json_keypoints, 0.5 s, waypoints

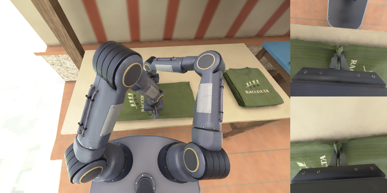R 545 -31 36, 0 1 -100, 7 -100 -1, 7. L 345 -45 35, 0 0 -100, -7 100 0, 8. Base. Camera 42 0 732, 52 0 -86, 1 -100 0
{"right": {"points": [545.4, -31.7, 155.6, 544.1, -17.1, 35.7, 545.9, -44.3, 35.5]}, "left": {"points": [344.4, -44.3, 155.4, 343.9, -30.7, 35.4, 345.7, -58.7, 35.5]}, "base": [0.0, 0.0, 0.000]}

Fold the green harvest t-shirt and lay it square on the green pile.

{"right": {"points": [545.2, -29.9, 205.2, 543.9, -17.6, 85.2, 545.5, -42.2, 85.2]}, "left": {"points": [344.2, -44.7, 206.0, 343.8, -32.4, 86.0, 345.5, -57.7, 86.0]}}
